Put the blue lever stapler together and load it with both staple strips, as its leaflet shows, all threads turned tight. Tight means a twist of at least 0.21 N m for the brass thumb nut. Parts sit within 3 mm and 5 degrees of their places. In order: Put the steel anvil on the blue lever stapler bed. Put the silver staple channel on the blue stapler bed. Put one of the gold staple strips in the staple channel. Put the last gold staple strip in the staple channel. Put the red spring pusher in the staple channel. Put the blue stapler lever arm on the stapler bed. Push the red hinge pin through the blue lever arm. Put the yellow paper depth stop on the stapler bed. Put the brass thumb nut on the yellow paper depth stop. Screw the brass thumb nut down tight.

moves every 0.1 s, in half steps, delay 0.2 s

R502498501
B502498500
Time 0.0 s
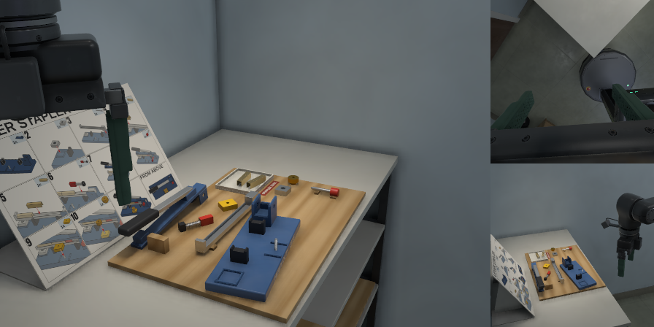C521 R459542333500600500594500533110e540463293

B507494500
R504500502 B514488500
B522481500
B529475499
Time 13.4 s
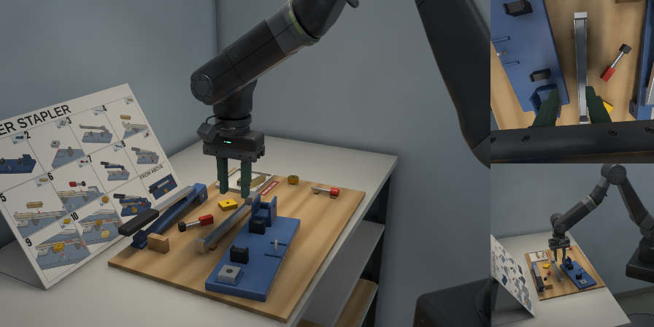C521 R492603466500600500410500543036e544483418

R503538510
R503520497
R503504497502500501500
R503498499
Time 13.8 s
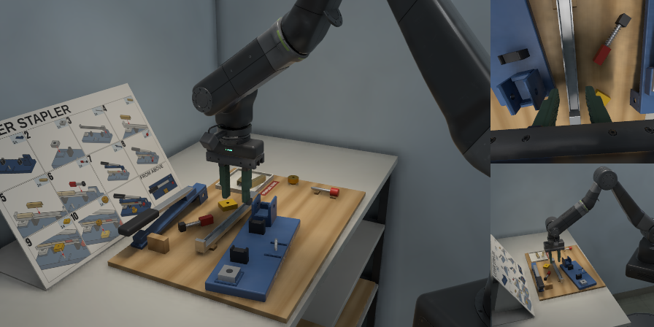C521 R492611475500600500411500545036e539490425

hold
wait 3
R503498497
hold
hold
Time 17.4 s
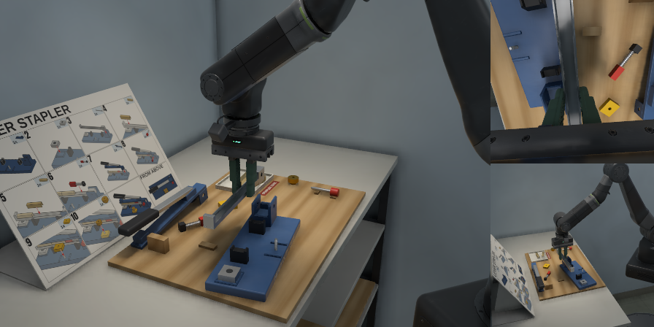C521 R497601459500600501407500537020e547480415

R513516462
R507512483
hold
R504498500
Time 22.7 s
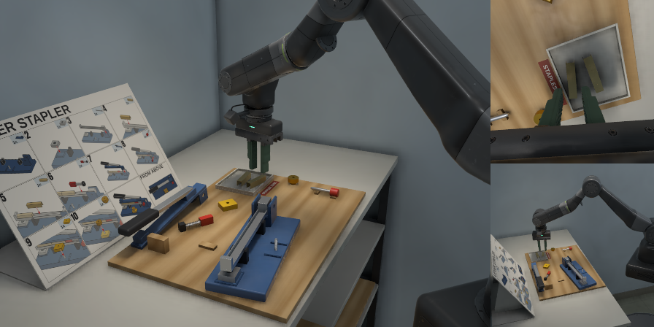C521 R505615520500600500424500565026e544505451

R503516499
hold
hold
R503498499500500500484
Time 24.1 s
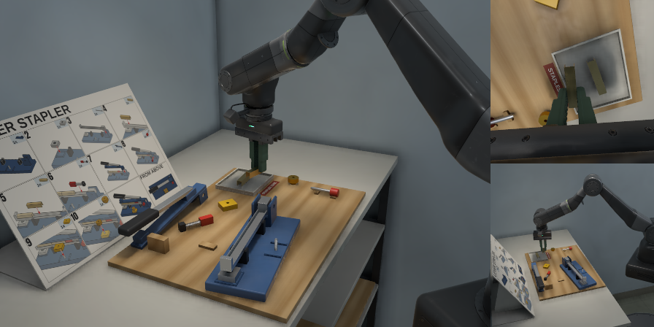C521 R504610516500600500424500565012e544501448

R490476395498484499500
R490482395500482500500
R490488395500482500500
R489490392500484500500
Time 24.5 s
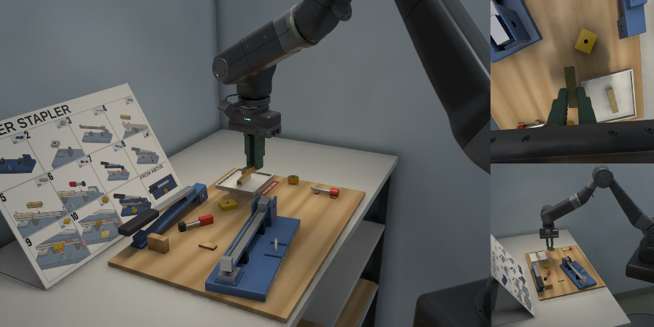C521 R502601494500600500419500559012e547489433

R489494392497486501500
R491496393497486501500
R491498393500488500500
R489496392500488500500
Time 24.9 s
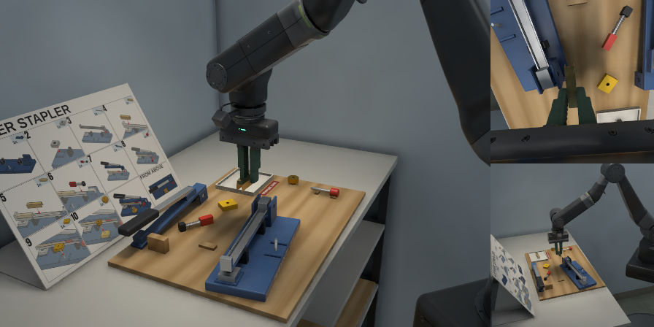C521 R499599471500600500413500549012e548481420

R489496392500488500500
R490496395500488500500
R491500398498486499500
R492504406497486501500
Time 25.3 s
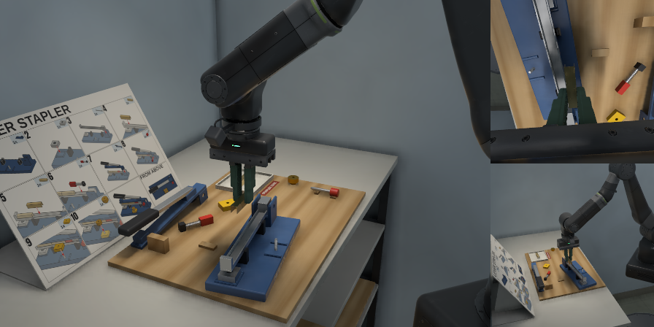C521 R496599447500600501408500540012e550476407

R494512433
R496520460500496500500
R499516480
hold
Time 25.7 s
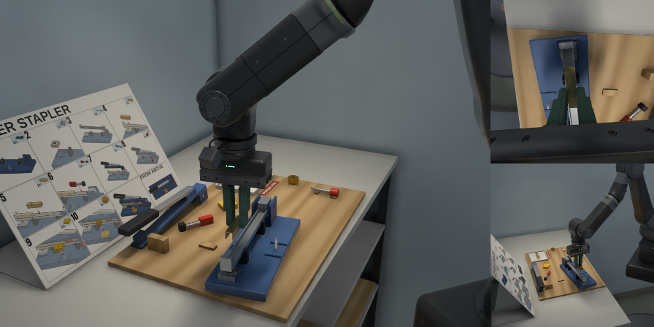C521 R494600428500600501405500532012e550475398

hold
hold
hold
hold
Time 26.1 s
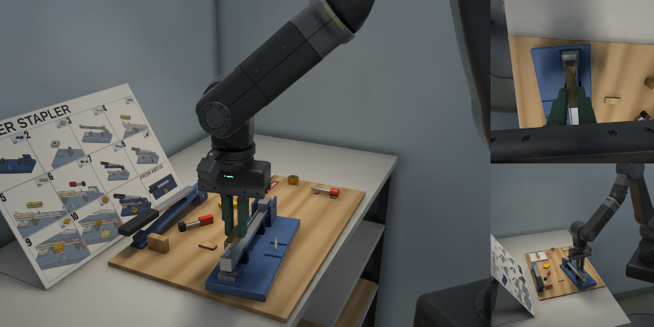C521 R493603425500600501405500531012e548475397

hold
R501500503
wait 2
R503498499
hold
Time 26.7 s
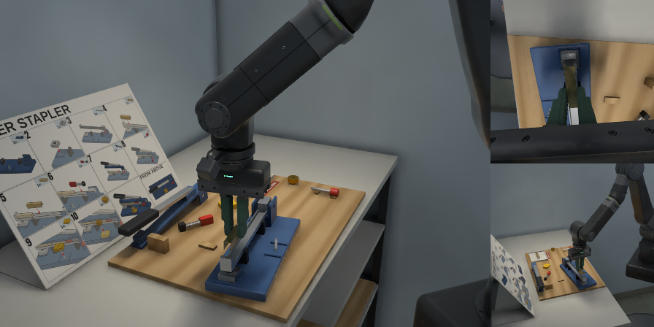C521 R493603426500600501405500531012e548475397

R503504499
R503514499
R503520499
R501522498
R501520498
R501520496
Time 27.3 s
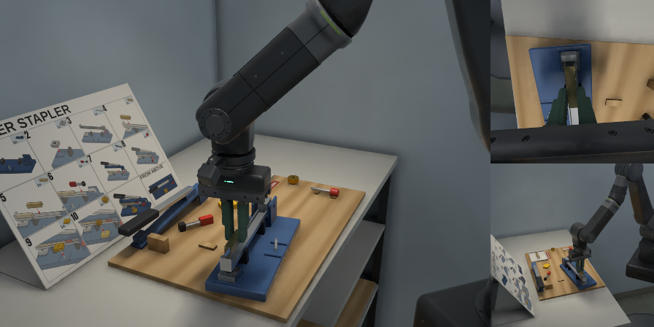C521 R493605425501600501405500531012e546476397

R501516496
hold
hold
R502500501500502500514
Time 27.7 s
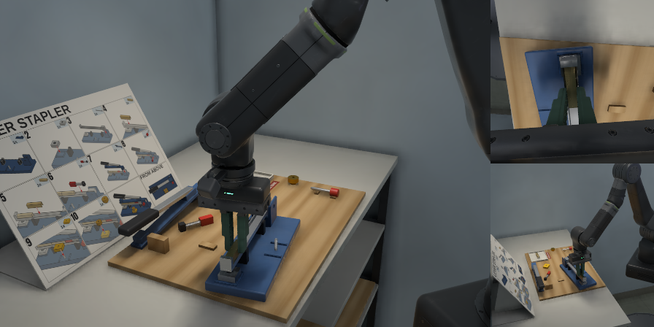C521 R493610425500600501405500531012e543478397

hold
hold
hold
hold
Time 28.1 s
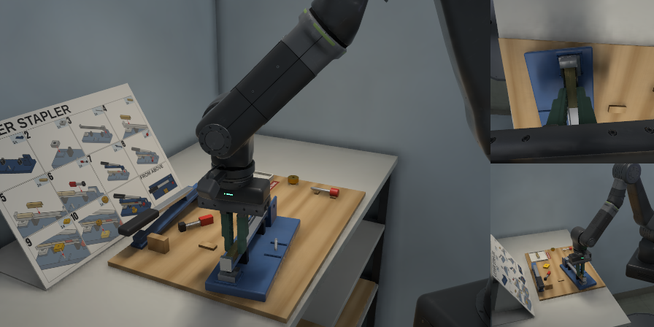C521 R493610425500600501405500532012e543479397

hold
R504494501
R503472508
R503450520
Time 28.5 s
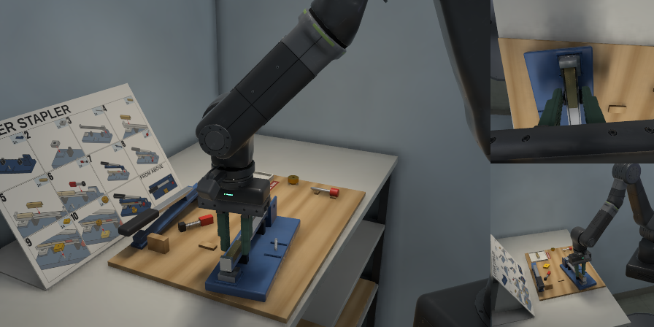C521 R493610425500600501405500532026e543479398

R501450552
R504464583
R503484600
R504498605499502502500
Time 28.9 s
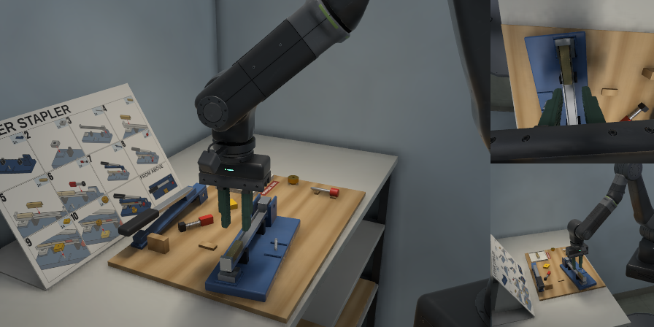C521 R493601433500600501405500532026e548476399

R504506605499504502500
R504510603500504500500
R503514602
R503514602502504501500
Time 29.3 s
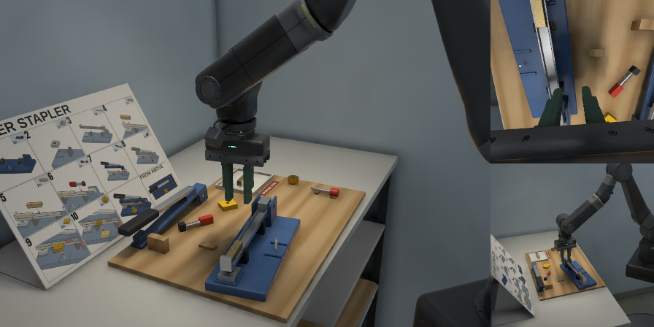C521 R494601456500600499406500533026e547479411

R505514601
R505514601502502501500
R505516601502502501500
R504516603502504501500
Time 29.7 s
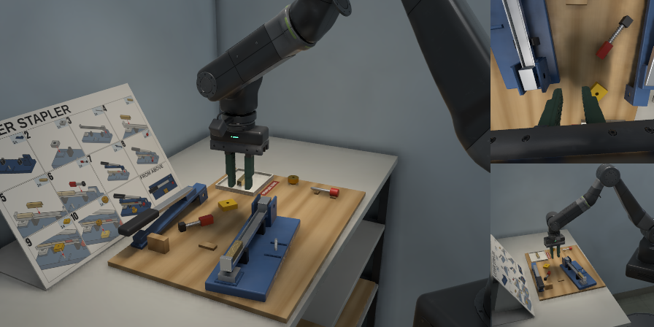C521 R494605479500600500407500535026e543486424

R505516601
R506514599500502500500
R505514597
R503512589502502501500
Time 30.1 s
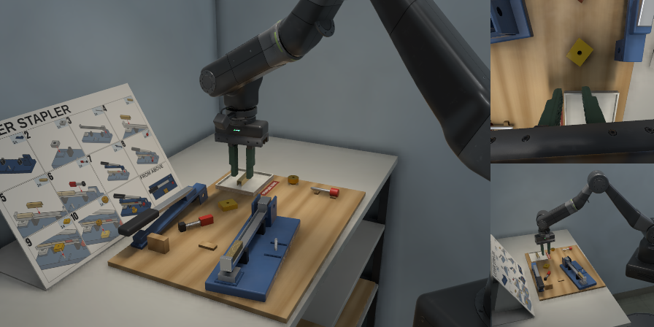C521 R495608502500600500407500537026e541496438

R504510572502502501500
R504506551
R502502527
hold
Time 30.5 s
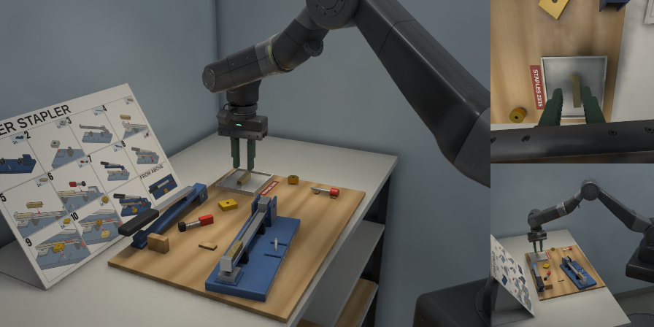C521 R495611520500600500408500538026e539508450

hold
hold
hold
hold
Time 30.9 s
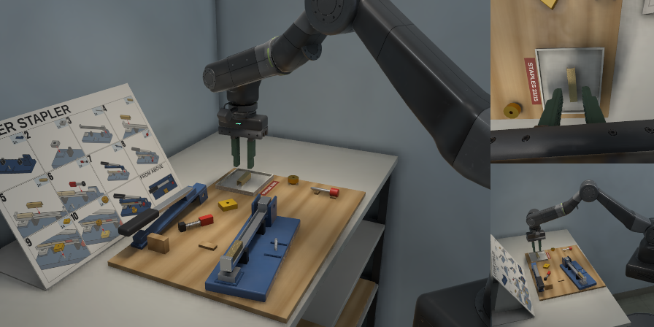C521 R495612522500600500408500538026e539510452

hold
R503498497
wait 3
R502518501
R502538501500502500500
R502542501
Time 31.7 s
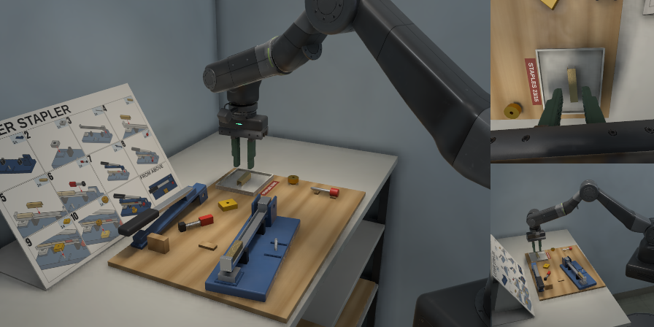C521 R495612522500600500408500538026e539510452

R503530499500500500500
R503516499
hold
hold
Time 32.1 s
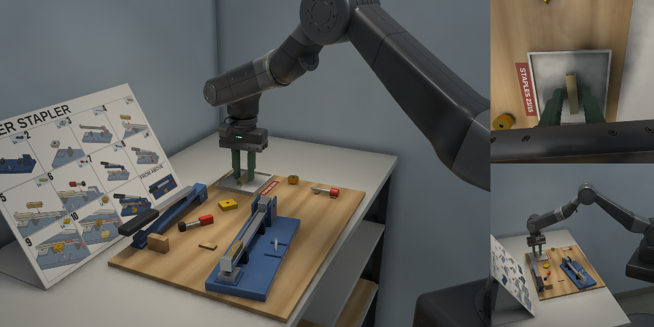C521 R496620522500600500408500539026e537515454

hold
R503498499500500500484
hold
hold
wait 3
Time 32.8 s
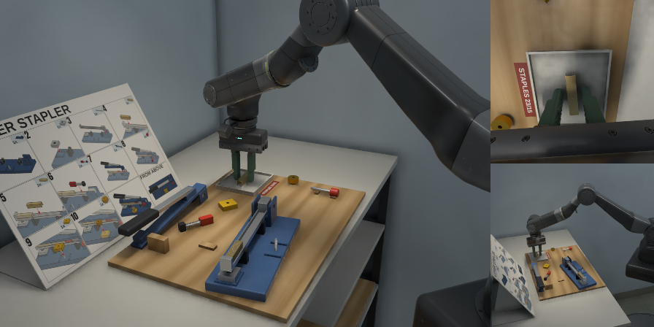C521 R495621522500600500408500539018e537515454

R501484492
R501460481500500500497
R502446456
R506450425500498500500
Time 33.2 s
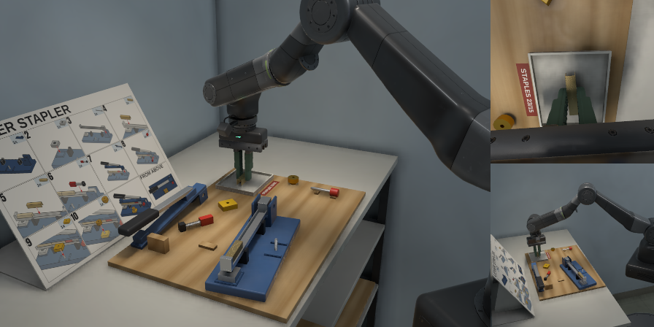C521 R495618521500600500408500539012e537514453

R506458403500496500500
R504468396
R503476394500498500500
R505478395500496500500
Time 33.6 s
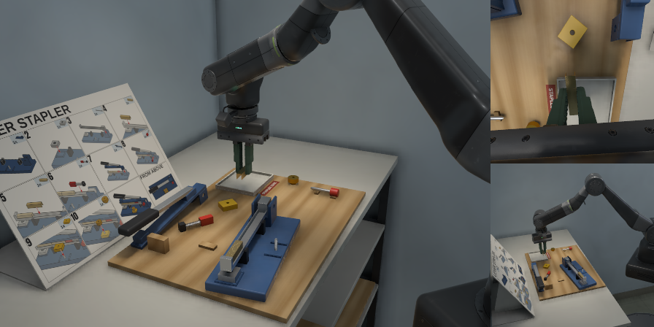C521 R496608504500600500407500537012e540500443

R505478395
R505478395497498501500
R505478395497496501500
R505478395
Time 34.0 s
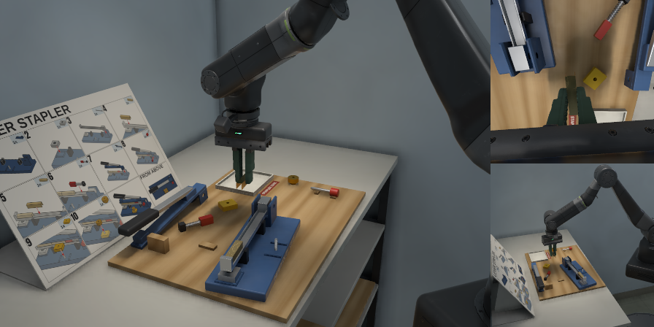C521 R496604481500600501407500536012e543488428

R503480394500498500500
R504482392500496500500
R504488396
R505500401498498499500
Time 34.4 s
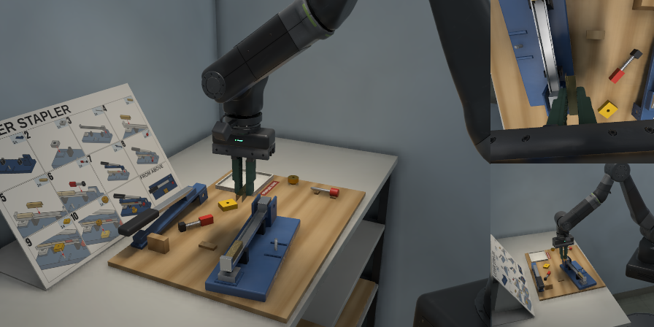C521 R496600458500600500406500533012e548479414

R505516422498498499500
R504530452
R502528479
R502514494
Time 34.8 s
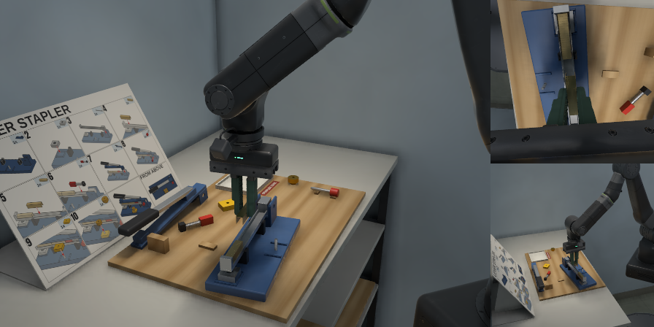C521 R497601439500600500405500532012e550475404

hold
hold
hold
R502506501
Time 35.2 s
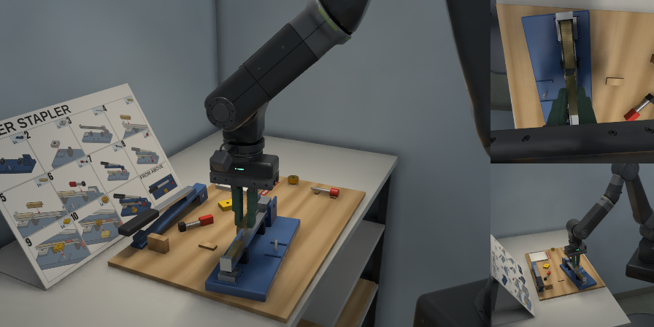C521 R497605437500600500405500532012e548476403

R504512500
R504516500
R503518499
R501516496
R501512496
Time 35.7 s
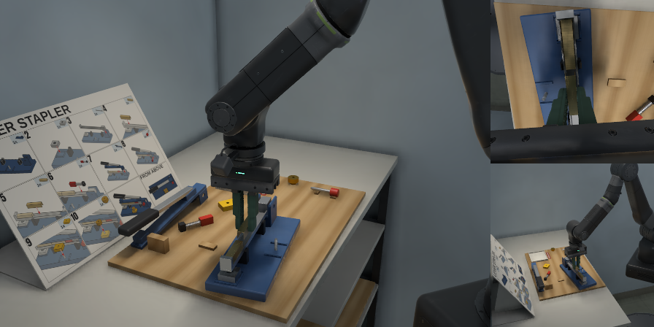C521 R497607437500600500405500532012e547477404

R501506498
hold
R503500499
hold
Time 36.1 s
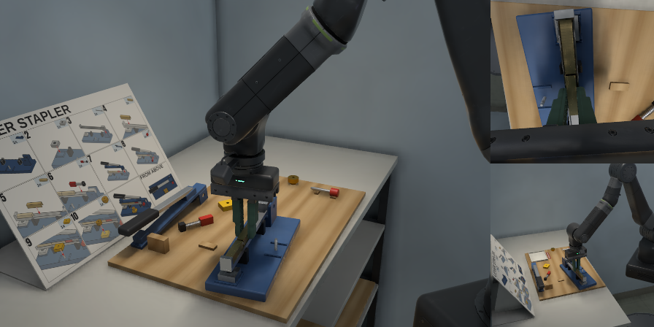C521 R497610437500600500405500532012e545479404

hold
hold
R503498499500500500514
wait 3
R499486504
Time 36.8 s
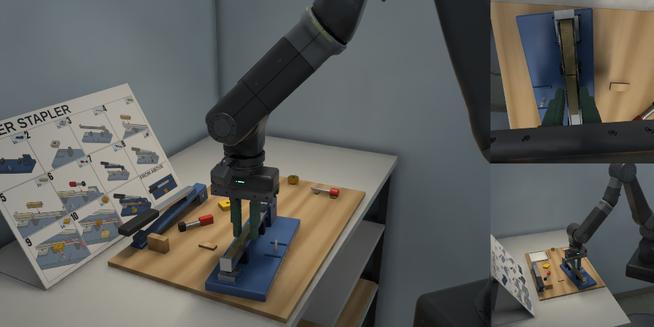C521 R497610437500600500405500532026e545479404

R496460511
R482458529500514500500
R465482557500538500500
R450510577500554500500
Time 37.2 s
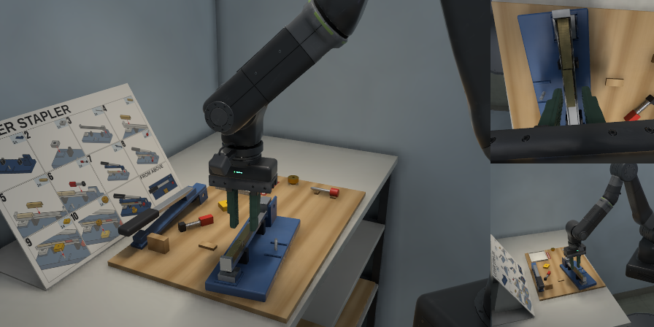C521 R496605438500600500406500533026e547477404

R445524586502558501500
R445528586502554501500
R449526581500552500500
R456522569501544503500
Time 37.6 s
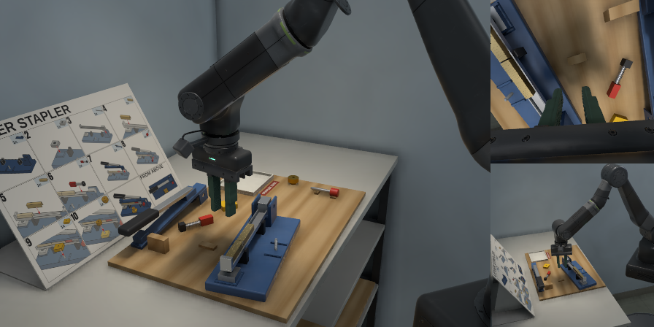C521 R485607455500600500426500567026e540484412

R467518551501534503500
R481510531502520501500
R493502512502508501500
hold
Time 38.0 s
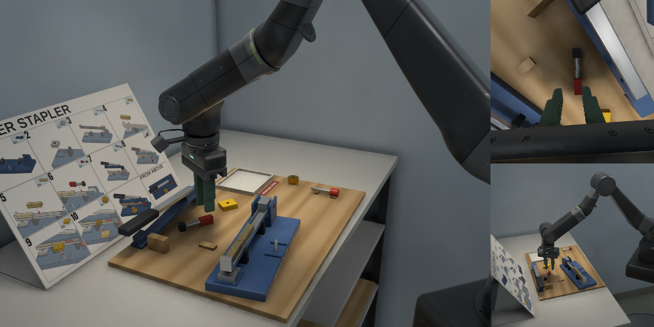C521 R476612469500600500449500586026e531495422

R503498499
hold
R502508501
R503528499498500499500
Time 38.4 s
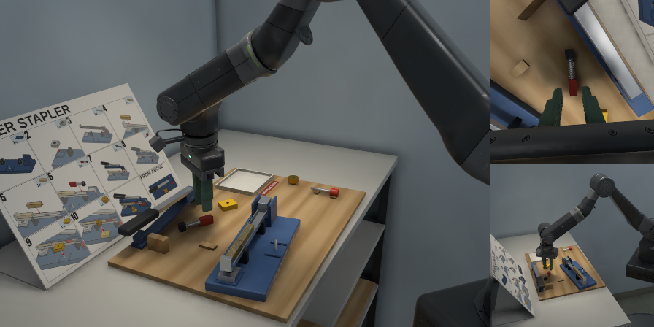C521 R475613470500600501451499587026e531496423

R503538499
R502536501
R503522499
hold
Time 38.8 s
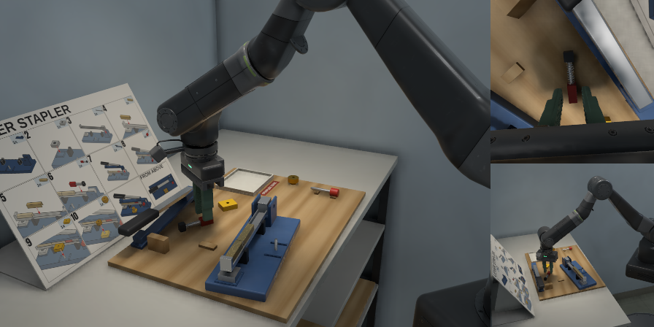C521 R475619470500600500451500587026e528499424

R503500499
R503498499
hold
R503498499500500500483
R503498499
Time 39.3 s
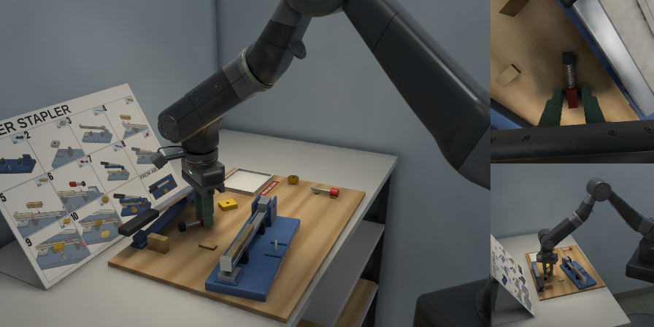C521 R475621470500600500450500587026e527501425

hold
hold
hold
hold
R506482496
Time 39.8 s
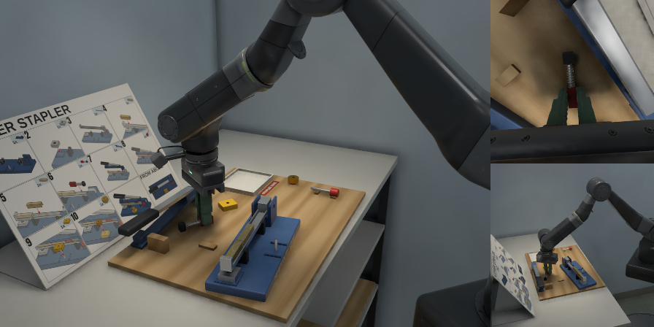C521 R475621470500600500450500587012e527501425

R510456491502500501497
R523442481502506501497
R538446470500518500497
R538460468500538500497
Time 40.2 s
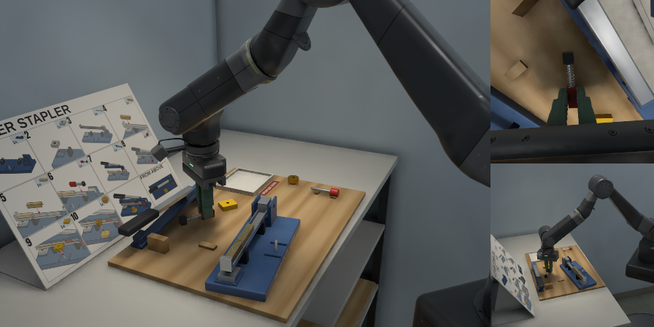C521 R476615469500600500451500587012e529498423

R529476477500558500497
R520486482500570500497
R519490484498574499497
R519490484500576500497
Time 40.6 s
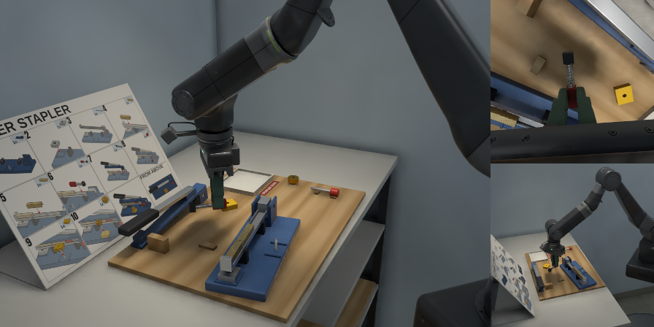C521 R483608463500600500483500599012e536489418

R522490483500576500497
R523490481500574500497
R522490483500574500497
R523492481500574500497
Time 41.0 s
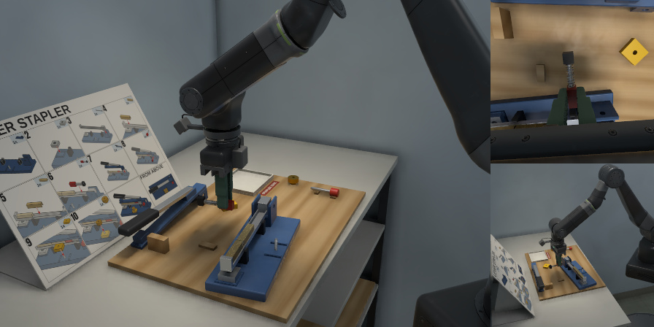C521 R487606460500600500540500592012e539486416

R523490481500576500497
R525490480500576500497
R526492478500574500497
R526492478500574500497
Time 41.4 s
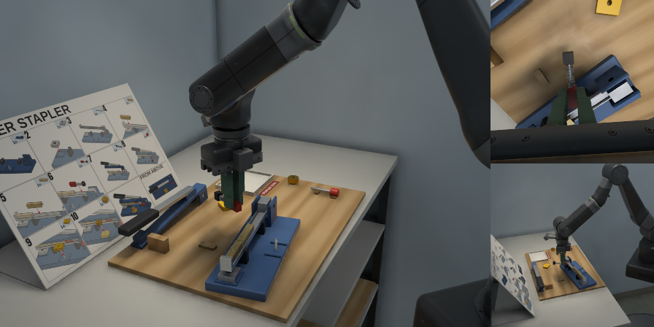C521 R492605456500600500583500556012e543482413

R528494479500576500497
R529492477500576500497
R529492477500574500497
R523494481500556500497
